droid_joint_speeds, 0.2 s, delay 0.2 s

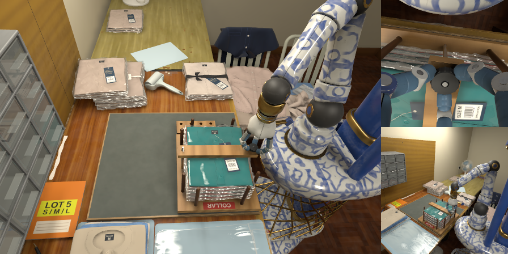R joints 99 22 120 144 154 -51 156, 291 44 166, 0 -1 -100, 43 90 -1, 25, tips 0 -19 146, 18 10 146, -19 11 146. Torso joints 500. Base. Camera 609 549 856, -12 -66 -74, -99 11 5

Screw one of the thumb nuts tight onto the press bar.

[-0.01, 0.00, 0.01, 0.00, -0.02, -0.01, -0.03, 0.81, 0.000, -0.011, 0.005, 0.017, 0.005, 0.006, -0.015, 0.005, 0.005, 0.000, 0.000, 0.000, 0.00]
